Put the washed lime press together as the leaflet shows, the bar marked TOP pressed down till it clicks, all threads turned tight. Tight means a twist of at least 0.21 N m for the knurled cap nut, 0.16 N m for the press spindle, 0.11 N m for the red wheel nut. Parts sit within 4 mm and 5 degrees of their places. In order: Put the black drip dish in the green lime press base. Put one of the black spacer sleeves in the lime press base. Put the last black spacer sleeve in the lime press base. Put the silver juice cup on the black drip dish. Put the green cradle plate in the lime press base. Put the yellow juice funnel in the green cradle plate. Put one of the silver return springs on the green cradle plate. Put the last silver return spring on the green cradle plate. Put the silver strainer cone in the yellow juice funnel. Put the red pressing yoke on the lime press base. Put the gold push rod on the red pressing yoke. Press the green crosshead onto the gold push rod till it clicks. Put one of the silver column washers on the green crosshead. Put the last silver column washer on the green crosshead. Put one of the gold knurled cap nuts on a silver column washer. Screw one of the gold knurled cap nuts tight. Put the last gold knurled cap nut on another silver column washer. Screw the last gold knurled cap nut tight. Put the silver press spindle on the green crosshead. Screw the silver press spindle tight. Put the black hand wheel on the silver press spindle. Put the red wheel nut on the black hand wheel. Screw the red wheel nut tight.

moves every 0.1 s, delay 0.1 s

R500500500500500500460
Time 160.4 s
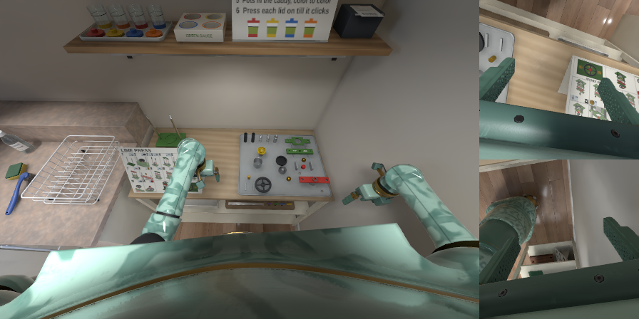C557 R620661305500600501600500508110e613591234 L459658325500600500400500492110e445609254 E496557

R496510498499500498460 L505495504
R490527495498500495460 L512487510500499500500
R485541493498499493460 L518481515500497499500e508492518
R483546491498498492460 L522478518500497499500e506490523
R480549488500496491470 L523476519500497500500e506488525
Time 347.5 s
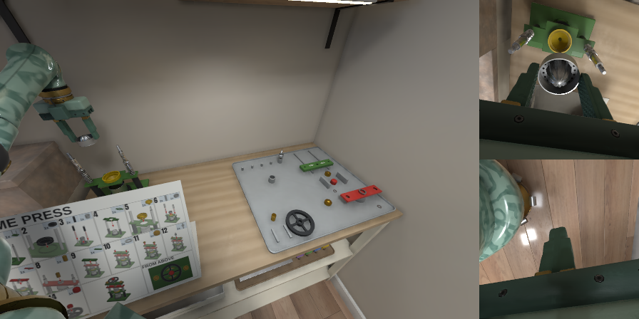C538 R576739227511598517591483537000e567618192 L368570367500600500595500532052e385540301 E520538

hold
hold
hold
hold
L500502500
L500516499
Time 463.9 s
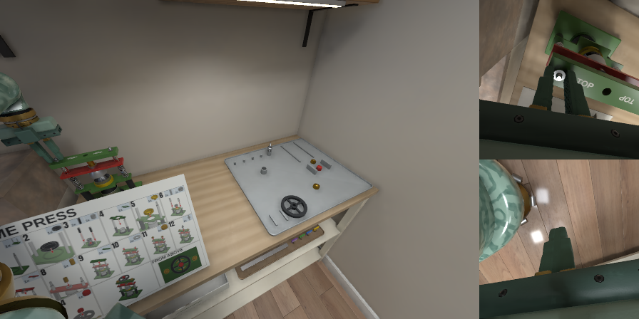C538 R576739227511598517591483537000e566618191 L348581353500600500581500559015e375543288 E520538

L500502499500500500505
L500502500
L500503500
hold
L500500500
hold
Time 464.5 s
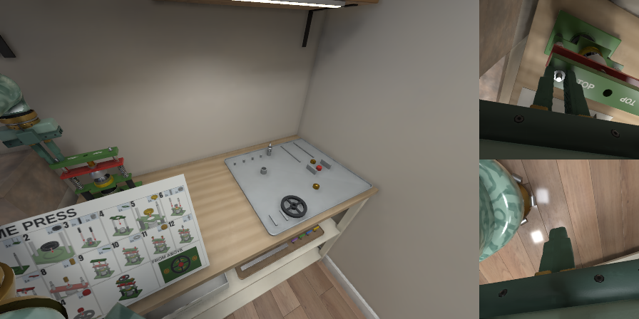C538 R576739227511598517591483537000e566618191 L347582353500600501581500559014e375544288 E520538

L500500500500500500500
hold
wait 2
L500500500500500500514
hold
hold
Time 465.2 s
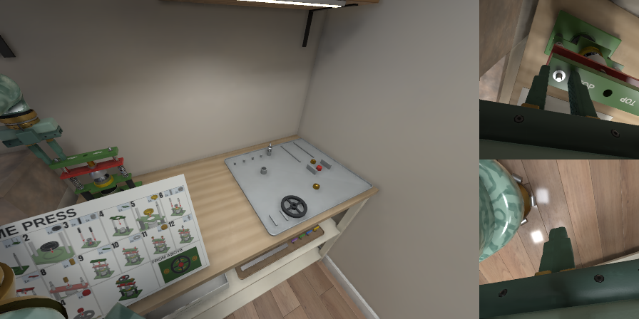C538 R576739227511598517591483537000e566618191 L348582353500600500581500559028e375544288 E520538

hold
L500496500
L500490500
L500481500
L500474499
L500477500500500501500
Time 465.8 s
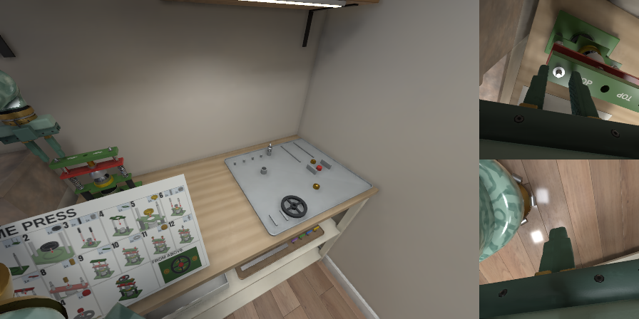C538 R576739227511598517591483537000e566617191 L348578353500600500581500559028e376543289 E520538

L500488500
hold
hold
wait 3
L501500500
hold
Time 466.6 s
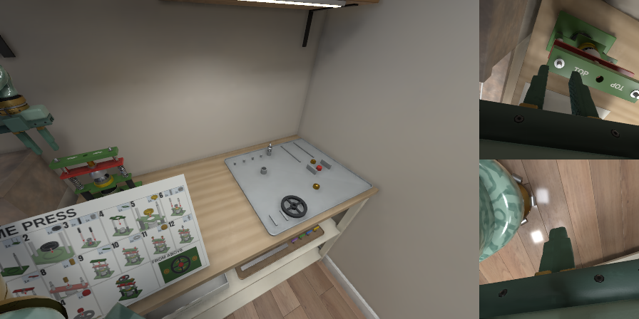C538 R576739227511598517591483537000e566618191 L347572353500600500581500559028e377542291 E520538

hold
L500500499
hold
hold
B503497498
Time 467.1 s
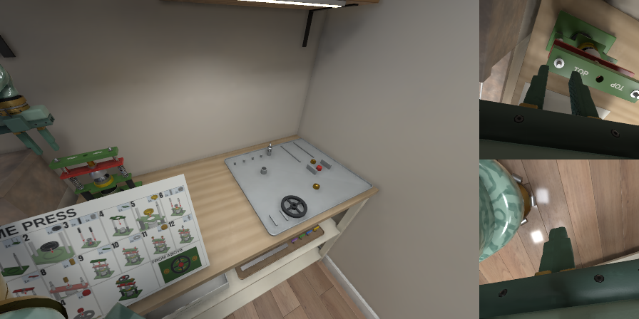C538 R576739227511598517591483537000e566618191 L348572353500600500581500559028e377542291 E520538

B508491496
B515485493
B520480490
B525474487
B529470485
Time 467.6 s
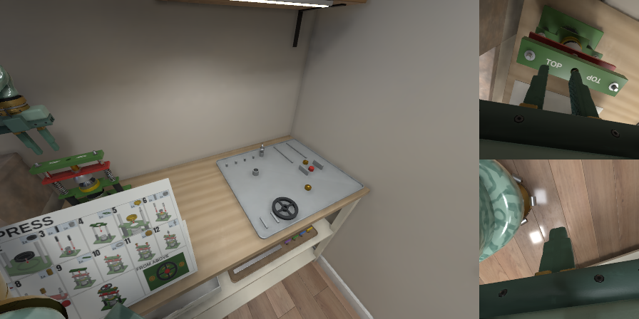C538 R576739227511598517591483537000e565617190 L348572353500600500581500559028e375542289 E520538

B532467483
B534464482
B535463482
B535465482
B533467483
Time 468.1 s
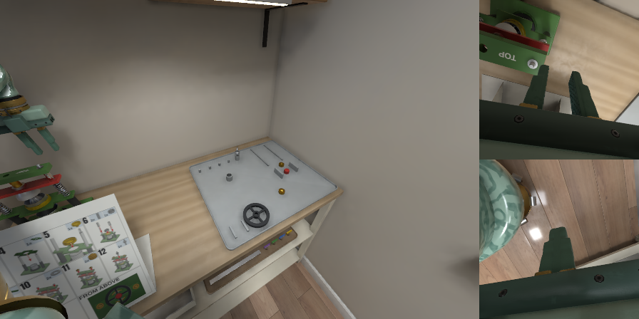C538 R576739227511598517591483537000e564617190 L348572353499600500581500559028e374542289 E520538

B530469485
B526473487
B521478489
B515484492
B510490495
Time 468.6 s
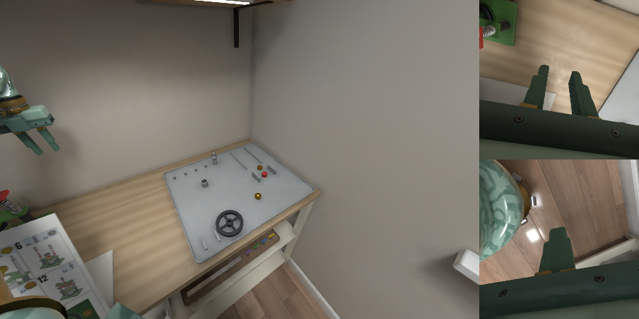C538 R576739227511598517591483537000e565617190 L348572352499600500581500559028e375542290 E520538

hold
hold
hold
hold
hold
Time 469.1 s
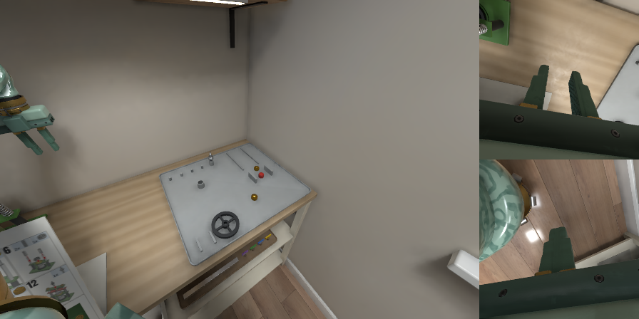C538 R576739227511598517591483537000e567618191 L348572353500600500581500559028e377542291 E520538

hold
hold
L513496501500505500500
L529494504500509500514
L542499505500510500500
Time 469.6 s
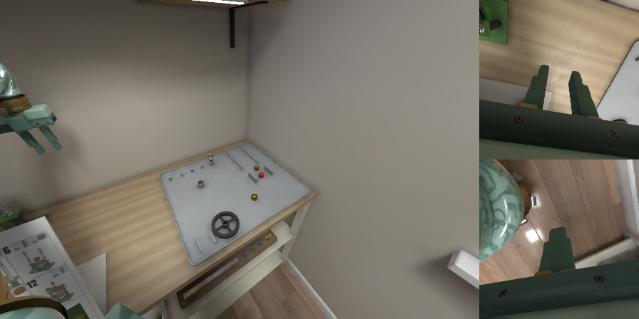C538 R576739227511598517591483537000e567618191 L351571353499600500584500555031e377542290 E520538

L550507505500509499500
L554513505500509499500
L555515505499508499500
L555515505499507499500
L555515505500507499500
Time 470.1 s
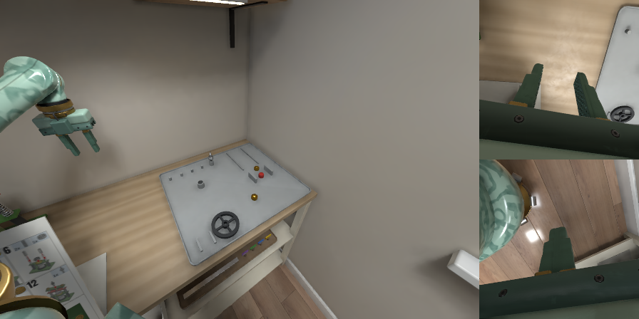C538 R576739227511598517591483537000e566618191 L377576356499600500591501541042e375543287 E520538

L554516505500506499500
L553516504500506499500
L554517504500506499500
L554517504500506499500
L554517504500506499500
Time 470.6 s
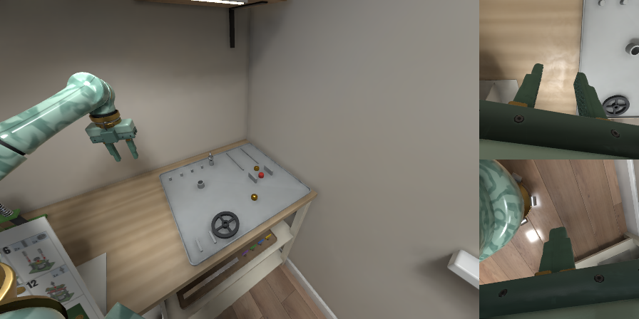C538 R576739227511598517591483537000e566618191 L405585359499600500595501531042e379548293 E520538

L553517503500506499500
L552517503500505500500
L552517503500505500500
L553517503500506500500
L552517502500506499500
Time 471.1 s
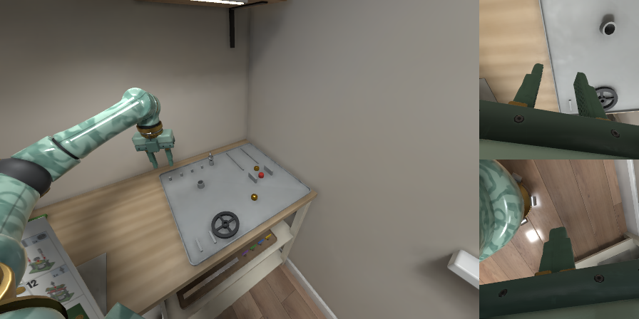C538 R576739227511598517591483537000e566618191 L432594361499600500598501521042e390556304 E520538

L552518502500505499500
L552518502501505499500
L553518502501505500500
L552518502500505500500
L552519501500505500500
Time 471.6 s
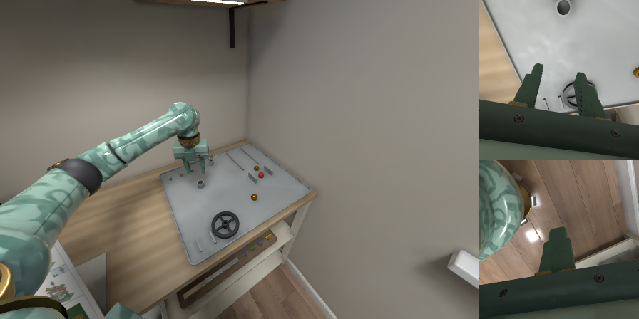C538 R576739227511598517591483537000e566618191 L460603363499600500599501512042e406564314 E520538

L551519501501506499500
L551519501501506499500
L551519501500505499500
L552520501500505500500
L551521501501506500500
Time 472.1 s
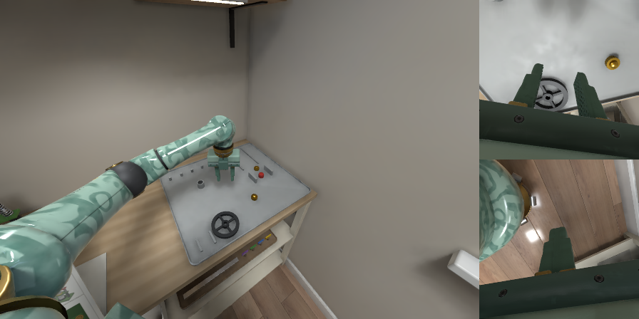C538 R576739227511598517591483537000e566618191 L487614364500600499600500502042e429570319 E520538

L550522501501506499500
L548522500501506499500
L541522500501507499500
L531521500501507500500
L516513500
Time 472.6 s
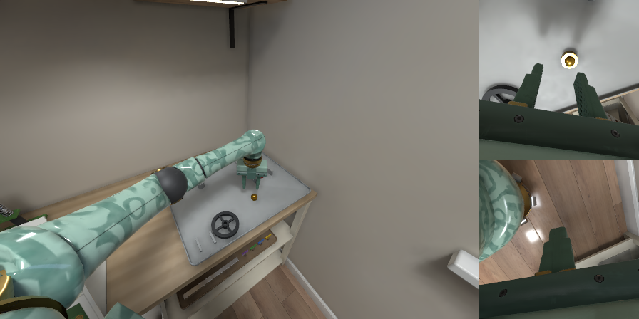C538 R576739227511598517591483537000e566617191 L511626364500600499600500490042e454574318 E520538

L505504501
L499500501501500499500
hold
hold
L500511499
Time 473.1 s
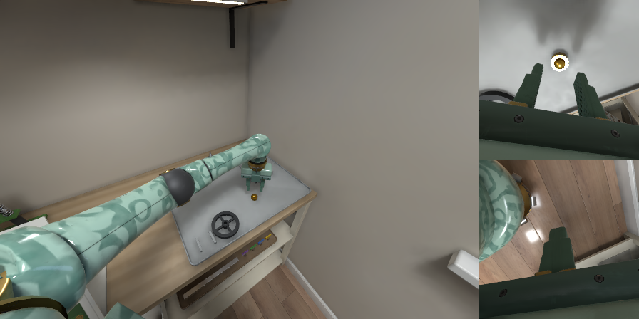C538 R576739227511598517591483537000e566618191 L514628364500600500599500488042e459574317 E520538

L500522498
L500526498
L500522499
L500516500
L500511500
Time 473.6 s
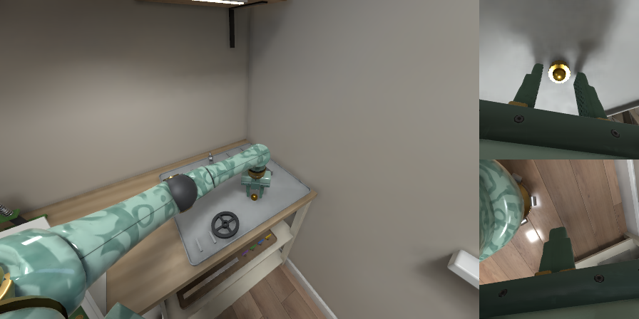C538 R576739227511598517591483537000e566617191 L513638364500600500599500488042e461577315 E520538

hold
hold
L500500500
L499500500500500500497
hold
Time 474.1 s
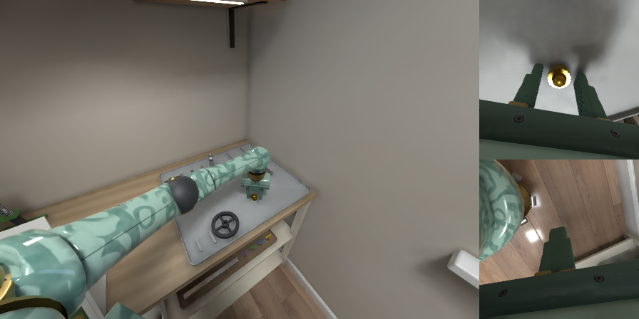C538 R576739227511598517591483537000e566618191 L514641364500600500599500488042e461578314 E520538

L500499499500500500497
L500500499500500500497
L500500500500500500497
L500500500500500500497
L500499500500500500497
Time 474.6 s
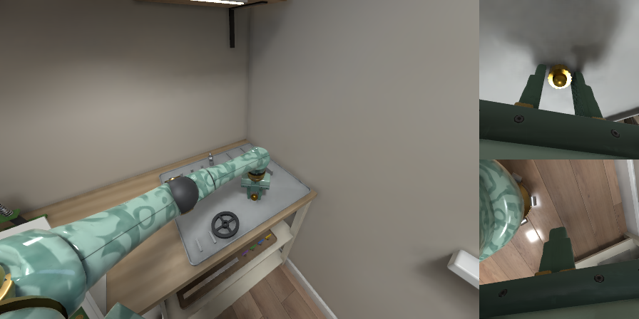C538 R576739227511598517591483537000e566618191 L513641364500600500599500488033e461578314 E520538

L500499499500500500497
L500499500500500500497
L500500500500500500497
L500500500500500500497
hold
L500499500500500500497
L500495500
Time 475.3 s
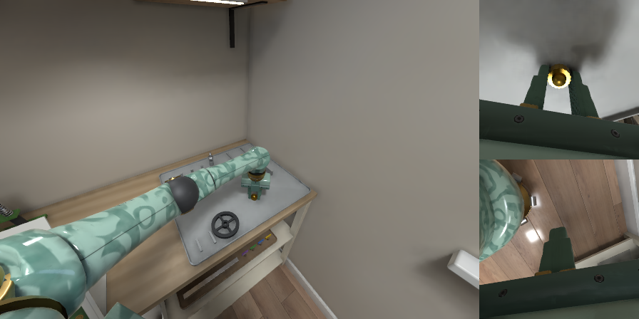C538 R576739227511598517591483537000e566618191 L514640364500600500599500488027e462578314 E520538

L500490500
L500484500
L499482499
L499487500
L500494500
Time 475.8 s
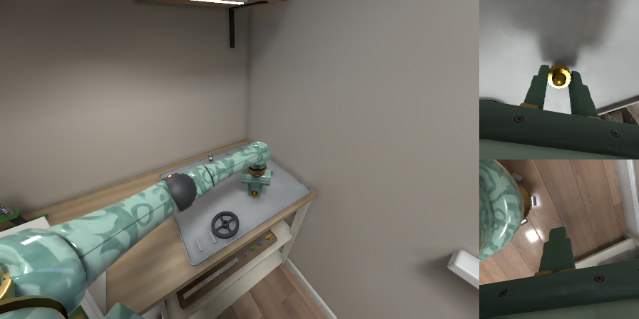C538 R576739227511598517591483537000e566618191 L513634364500600500599500488027e460577315 E520538

hold
hold
L496488501500494500500
L491477502500487500500
L486470504500483500500
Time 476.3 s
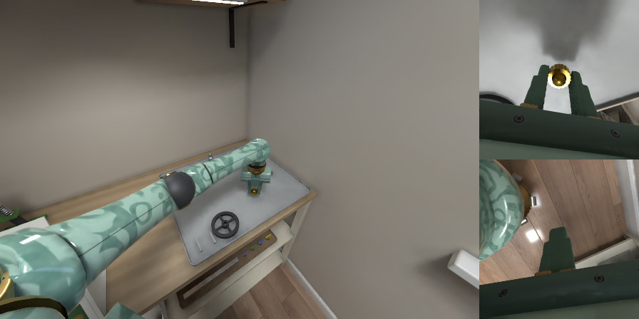C538 R576739227511598517591483537000e566618191 L513631364500600500600500494027e459576316 E520538

L481469504500481500500
L477468505500480500500
L473468506500480500500
L469469506499480501500
L466471506499481501500
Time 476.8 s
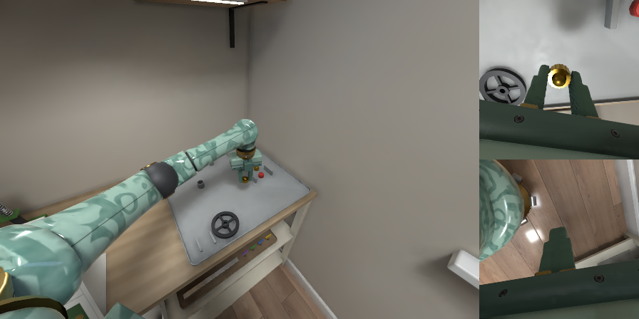C538 R576739227511598517591483537000e566618191 L502615367500600501596499528027e448571320 E520538

L464472506499481500500
L463472505500480500500
L460473505500480501500
L459474504499480501500
L457475504499480500500
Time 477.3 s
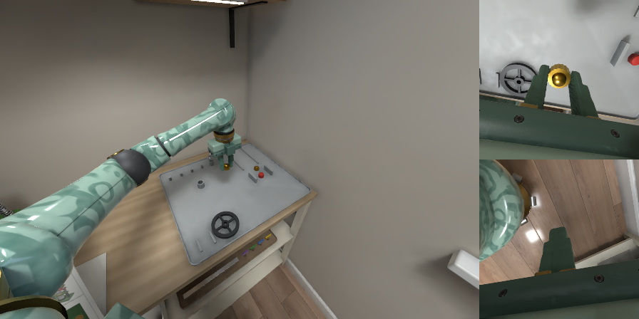C538 R576739227511598517591483537000e566618191 L483601369500600501581500559027e432563322 E520538

L456475503499480500500
L454477502499481501500
L454477502500481501500
L453478501500480500500
L452479500499480500500
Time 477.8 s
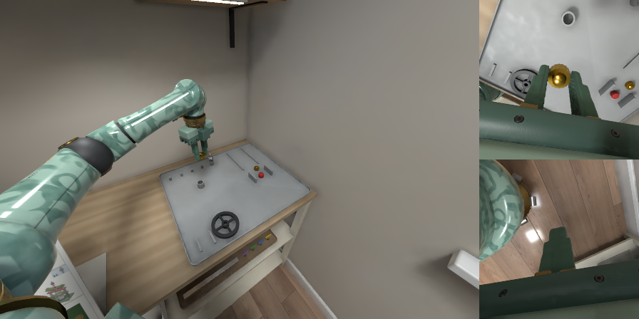C538 R576739227511598517591483537000e566617191 L460588371500600501555500583027e414554320 E520538

L451481500499480500500
L450481499500481501500
L450482498500481501500
L450483497500481500500
L450484496500480500500
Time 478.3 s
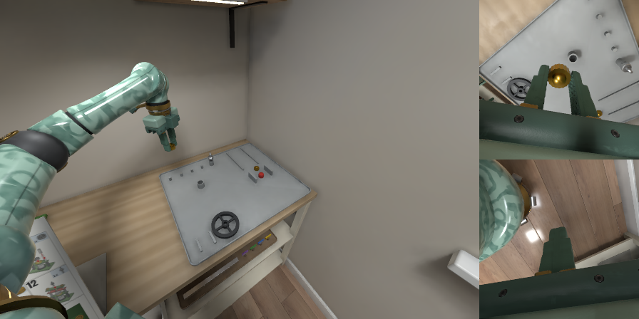C538 R576739227511598517591483537000e566618191 L434579370500600500522500597027e398546312 E520538

L449485496500480500500
L449486495499481501500
L449487494499481501500
L449489493500480501500
L449490492500480500500
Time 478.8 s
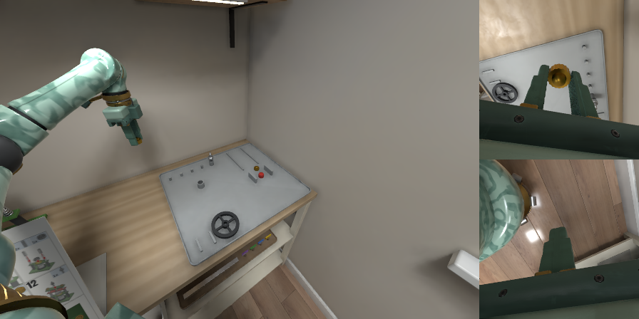C538 R576739227511598517591483537000e566617191 L407572367500600500487500599027e387541303 E520538

L449490491500481500500
L449492491500481501500
L450493490500481501500
L451495489500481501500
L452496488500480501500
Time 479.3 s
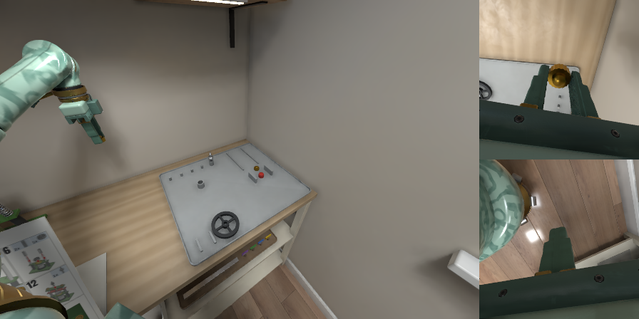C538 R576739227511598517591483537000e566617191 L381568362500600499453501589027e380538295 E520538

L453498488500481501500
L455500488501481500500
L458502488501481500500
L461505487500480501500
L467508489500481501500
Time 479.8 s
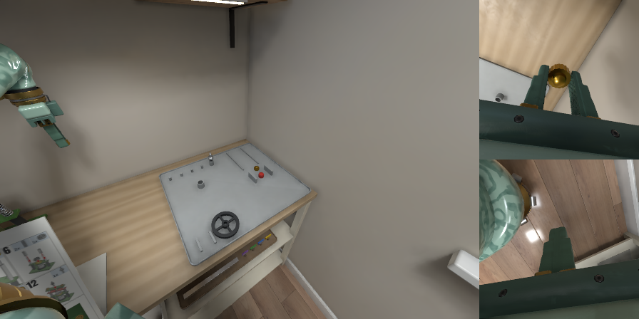C538 R576739227511598517591483537000e566618191 L357568355501600500426501567027e377538291 E520538

L477511492500484501500
L486512495500487501500
L493507497500492501500
L498502499
hold
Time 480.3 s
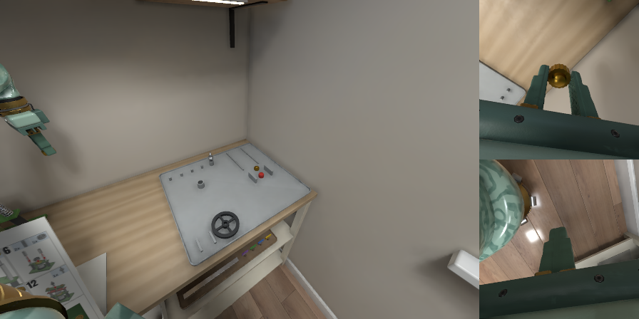C538 R576739227511598517591483537000e566617191 L348573352500600499412500548027e376538289 E520538

hold
hold
B496503501
B490508502
B483514504
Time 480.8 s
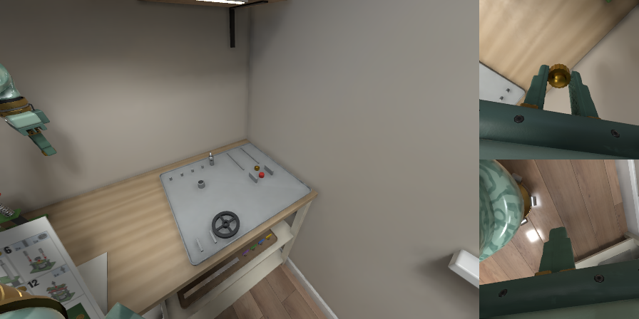C538 R575739226511598517591483537000e566617191 L348573352499600499412500548027e375538289 E520538

B477519505
B472522506
B469524507
B468525508
B469525507
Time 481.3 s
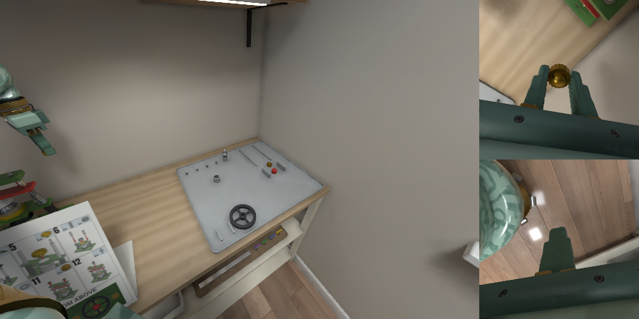C538 R576739227511598517591483537000e568618192 L348573352500600499412500548027e378539290 E520538

B471523506
B476519505
B482514504
B490508503
hold
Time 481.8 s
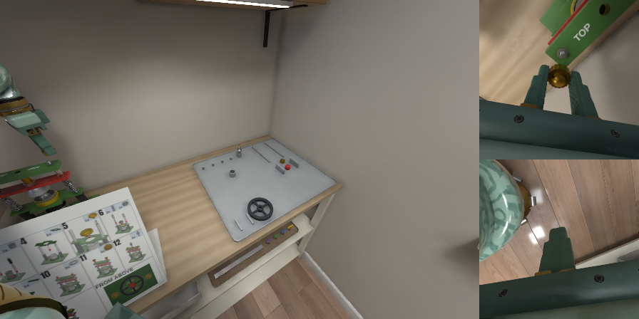C538 R576739227511598517591483537000e567618191 L348573352500600500412500548027e377539290 E520538

hold
hold
hold
L499499499
hold
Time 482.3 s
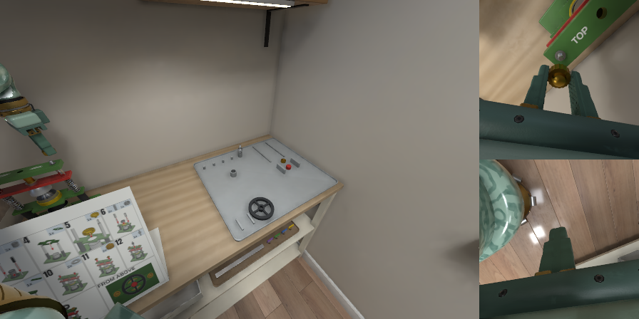C538 R576739227511598517591483537000e567618191 L348573352500600500412500548027e376539289 E520538

hold
hold
hold
L498503496
L497506493
L496507491
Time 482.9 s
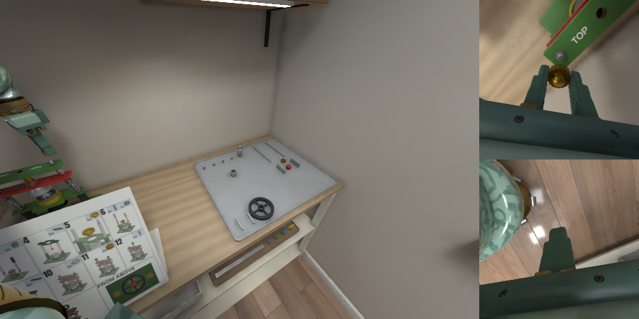C538 R576739227511598517591483537000e566617191 L348574352500600500412500548027e375539288 E520538

L496506493
L498506496
L499506498
L500504499
L500502499
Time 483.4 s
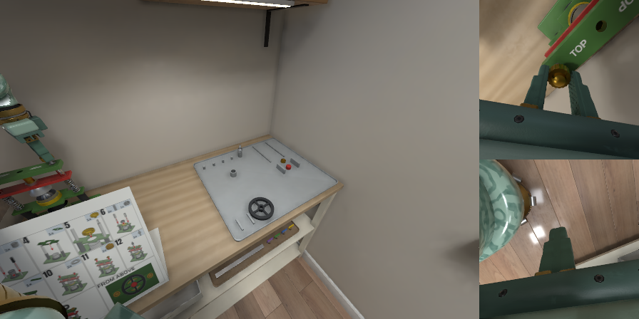C538 R576739227511598517591483537000e566617191 L346577349499600500412500548027e373539284 E520538

hold
L500501500
L500501500
L500502500
L500502499
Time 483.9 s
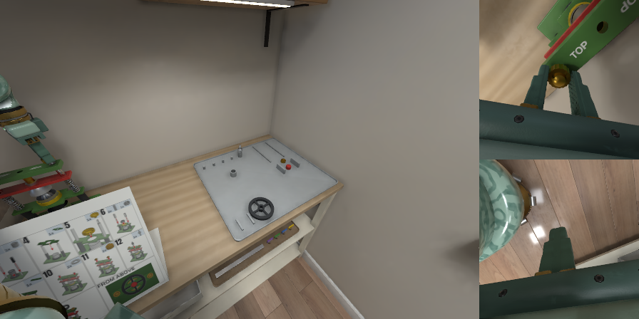C538 R576739227511598517591483537000e566618191 L346578349500600500412500548027e373540284 E520538

L500502499
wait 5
L499499499
hold
hold
L499500499500513500500
